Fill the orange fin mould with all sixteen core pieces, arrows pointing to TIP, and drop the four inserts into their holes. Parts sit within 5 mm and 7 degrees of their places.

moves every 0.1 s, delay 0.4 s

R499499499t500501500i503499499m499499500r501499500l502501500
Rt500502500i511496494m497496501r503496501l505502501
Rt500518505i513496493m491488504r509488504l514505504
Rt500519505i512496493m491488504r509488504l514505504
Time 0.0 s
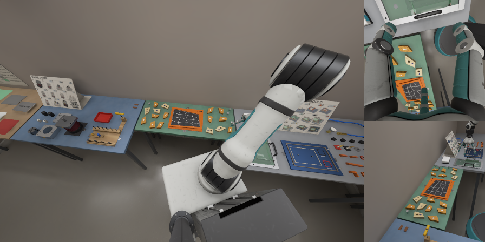C556 R608683355500600500405500470158t500410647i585472647m553573647r447573647l415472647e563543307

Rt500517504i511497492m491488503r509488503l514504503
Rt500510501i510497493m491488502r509488502l514504502
Rt500507501i509497493m491488502r509488502l514504502
Rt500506500i508497493m491488501r509488501l514505501
Rt500506499m491488500r509488500l514505500
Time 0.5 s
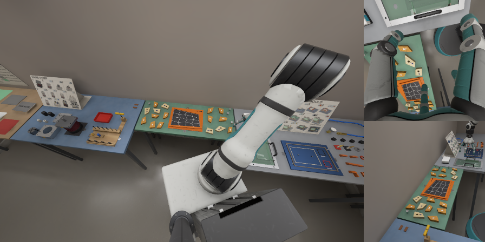C556 R608683355500600500405500470134t500427651i599468640m545562650r455562650l428477650e563543307

Rt500505499m491488500r509488500l514505500
Rt500506499m492488499r508488499l514505499
Rt500507498m492488498r508488498l514504498
Rt500507498m493490498r507490498l514504497
Rt500508497m495492497r505492497l514504496
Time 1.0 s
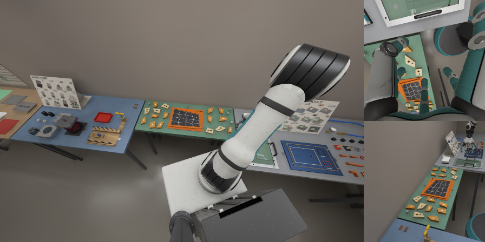C556 R608683355500600500405500470097t500439652i610464630m531544652r469544652l448483652e563543307

Rt500509497m496495497r504495497l513504496
Rm497496497r503496497l513504495
Rm498497498r502497498l513504495
Rl512504494
Rl512504494
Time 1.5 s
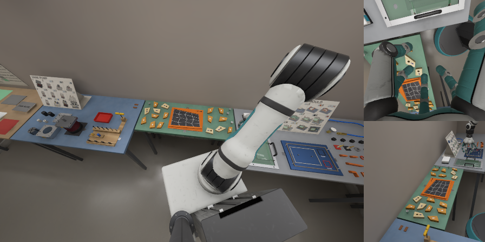C556 R608683355500600500405500470062t500452648i611464630m520528649r480528649l471490648e563543307

Rl512504493
Rl511504492
Rl511504492 B501501499
Rl510503491 B506505492
R499499499l510503491 B515513480
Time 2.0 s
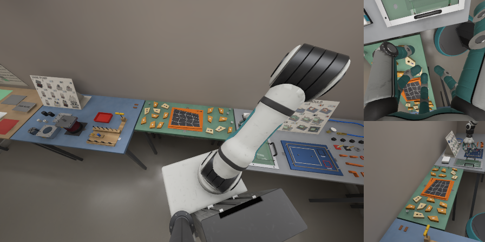C556 R608683355500600500405500470055t500455647i611464630m519525647r481525647l488496640e563543307

Rl509503491 B526521466
Rl509503490 B535528454
Rl508503490 B542533446
Rl508503489 B546537440
Rl507502489 B549538437
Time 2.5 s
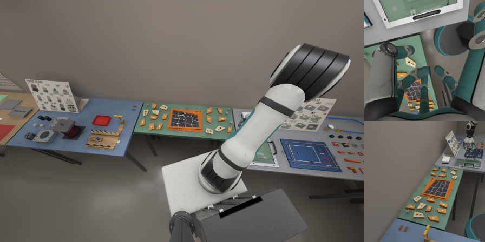C556 R607683355500600500405500470055t500455647i611464630m519525647r482525647l505502626e561542308

Rl506502489 B549537436
Rl506502489 B546535440
Rl505501490 B540531446
Rl503501491 B533526456
B524520467
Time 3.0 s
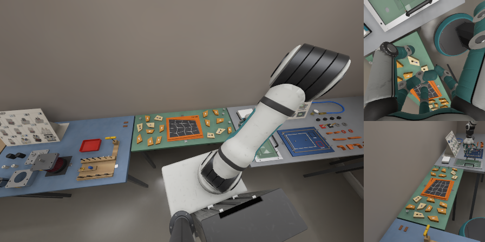C556 R608683355500600500405500470055t500455647i611464630m519525647r482525647l516505610e563542307

Rl500500495 B514512480
Rl499500495
hold
Rl499500497
hold
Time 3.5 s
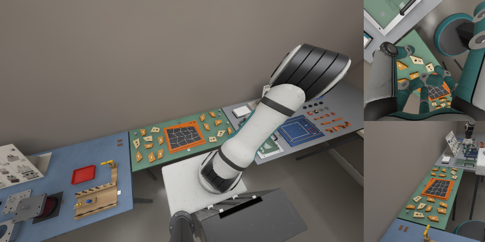C556 R608683354500600500405500470055t500455647i611464630m519525647r482525647l521507598e564542306

Rl500500499
hold
hold
hold
hold
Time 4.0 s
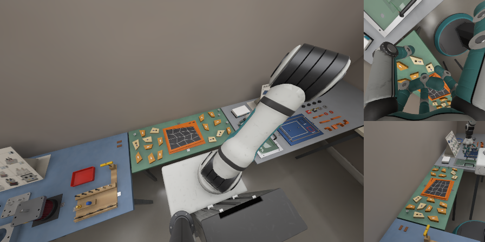C556 R607683355500600500405500470055t500455647i611464630m519525647r482525647l520507594e563542307

R500502499
R499508499e500509500
R499516500e499517500
R499523499e501522501
R500524499e502522502
R500522499e501522501
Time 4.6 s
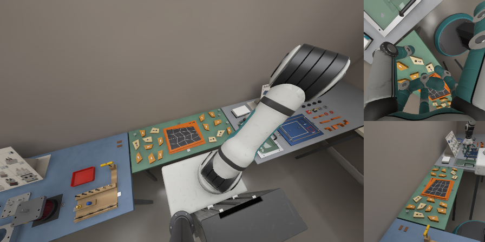C556 R608684355500600500405500470055t500455647i611464630m519525647r482525647l520507593e563542307

R500521500e500521500
R499520499e500521500
R499519499e499520500
R500518500e499520499
R500517500e499520499
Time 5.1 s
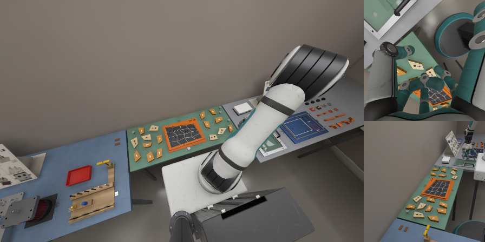C556 R608685355500600500405500470055t500455647i611464630m518525647r482525647l520507593e564542308

R499513499e497517497
hold
hold
hold
hold
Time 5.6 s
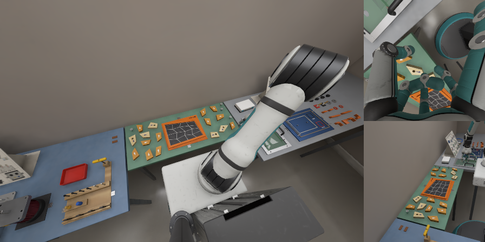C556 R607684355500600500405500470055t500455647i611464630m518525647r482525647l520507593e563543307

hold
R492500499500504500500
R481501499500508500500
R465502500500515500500
R451503500500521500500
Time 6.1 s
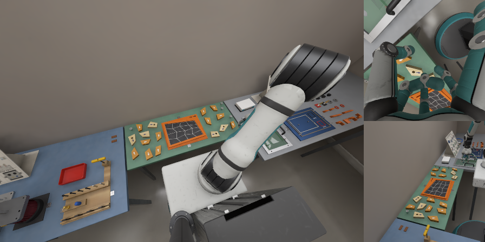C556 R607683355500600500405500470055t500455647i611464630m518525647r482525647l520507593e563542307

R442503499500525500500
R439504499500526500500
R438504499500527500500
R438504499500528501500
R438504499501528501500
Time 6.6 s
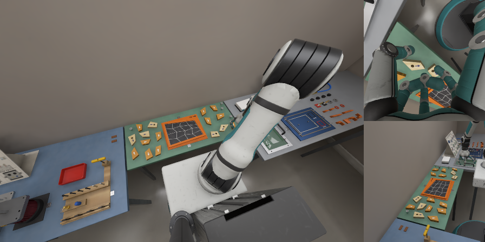C556 R590685355500600500400500496055t500455647i611464630m519525647r482525647l520507593e557540307

R438504500501527501500
R438504500500527501500
R438504500500528501500
R438504499500528501500
R438504499500527501500
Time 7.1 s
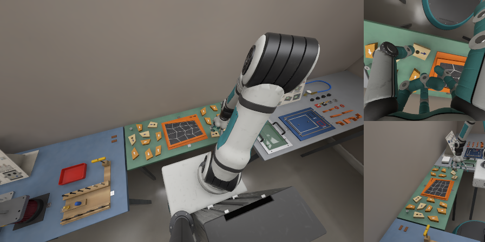C556 R557687355501600500411501546055t500455647i611464630m519525647r482525647l520507593e543536306

R438504500500527501500
R438504500501528501500
R438504500501528502500
R438503501500528502500
R438503500500528501500
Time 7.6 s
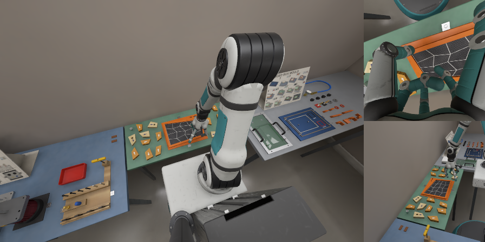C556 R523689355501600500446501584055t500455647i611464630m519525647r482525647l520507593e529536308

R438504500500527501500
R438504500500527502500
R439504500500528502500
R439503500500528501500
R438502500500527501500
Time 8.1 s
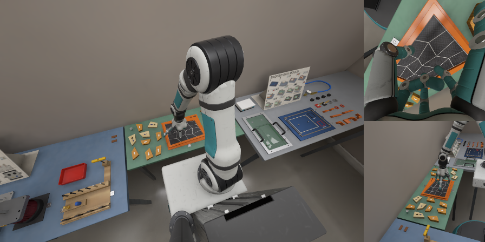C556 R489692354502600500496500600055t500455647i611464630m519525647r482525647l520507593e513539310

R438500500500527501500
R439499500500528501500
R439499500500528501500
R439500500500527501500
R440500500500527501500
